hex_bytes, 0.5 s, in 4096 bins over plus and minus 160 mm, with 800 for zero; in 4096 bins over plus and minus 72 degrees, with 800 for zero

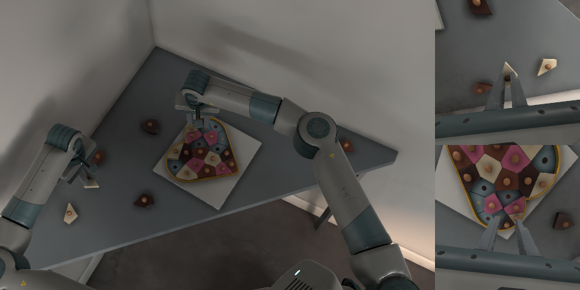R -30 1307 722, 1 99 11, -100 0 9, 37. L -359 1308 527, 0 100 0, -51 0 -86, 13. Base. Camera 1374, 2 90 44, 100 -2 0

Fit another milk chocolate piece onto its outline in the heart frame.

8071707F880680781B6C4B8933179B7FB7FF89AED5800800800
